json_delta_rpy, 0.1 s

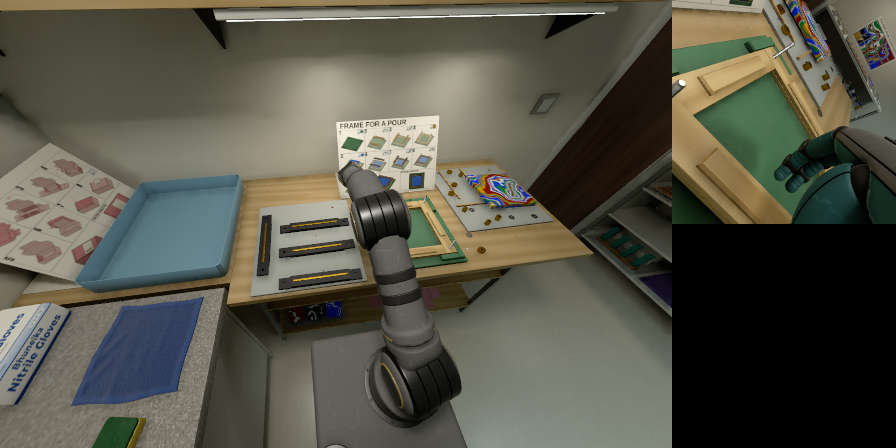R 517 -83 71, -21 0 -98, 1 -100 0, 45, tips 12 11 104, 18 68 105, 3 68 105. Base. Head -9 49. Camera 18 147 654, 65 -10 -75, -15 -99 0

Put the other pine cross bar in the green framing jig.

{"arm": {"position": {"x": -1.6, "y": 0.1, "z": -4.2}, "grip": 0.56}}
